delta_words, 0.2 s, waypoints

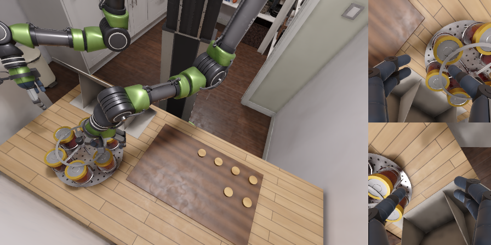R -486 609 461, 0 100 0, -50 0 87, 77, tips 0 -48 146, 12 47 147, -12 47 147. L -181 608 276, 5 100 1, -98 5 -20, 59, tips 0 38 145, 12 -38 147, -12 -38 146. Base. Camera 800, 13 83 54, 99 -15 0

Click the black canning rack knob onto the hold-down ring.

R down 1 open 1t500500500i500501500m500500500 L right 70 near 20 tipleft 2 open 1t500500500i500499500m500500500 B501500500
